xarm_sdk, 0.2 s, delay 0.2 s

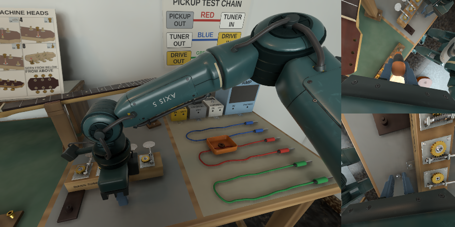R 355 42 28, -1 1 -100, 100 0 -1, 22. L 374 352 262, 0 -23 -97, -91 -39 9, 28. Base. Camera 118 -20 373, 85 -19 -49, -22 -97 0
right.set_servo_cartesian([354.7, 41.9, 27.5, -179.7, -0.3, 89.8])
right.set_gripper_position(171)
left.set_servo_cartesian([373.6, 351.8, 261.5, 174.6, -12.2, -65.5])
left.set_gripper_position(220)
base.move(0.0, 0.0, 0.0)

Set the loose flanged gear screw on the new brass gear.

right.set_servo_cartesian([354.9, 41.9, 15.8, -179.7, -0.3, 89.8])
left.set_servo_cartesian([373.6, 351.8, 261.8, 174.6, -12.3, -65.5])
left.set_gripper_position(0)
